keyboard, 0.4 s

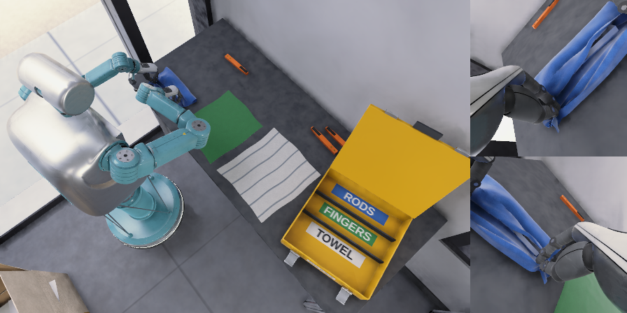R -345 1288 825, 0 100 -1, 72 0 70, 0, tips 16 48 121, 27 52 124, 4 53 124. L -461 1318 970, -3 100 -2, -82 -4 -57, 0, tips 15 -45 124, 22 -49 125, 5 -45 125. Base. Camera 1339, -4 92 39, 100 4 0

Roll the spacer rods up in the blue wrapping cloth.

L> d3 r15 w3
